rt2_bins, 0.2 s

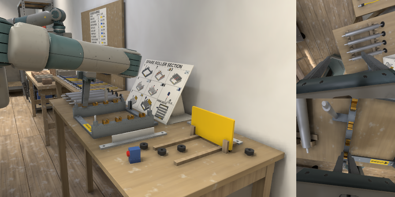R 491 136 69, -14 3 -99, -18 -98 -1, 16. L 514 436 249, 0 0 -100, 95 -31 0, 128. Base. Camera -27 -907 375, 65 72 -24, 74 -67 1

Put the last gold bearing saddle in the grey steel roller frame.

0 128 128 128 128 128 128 243 128 128 128 128 128 128 0 128 128 128
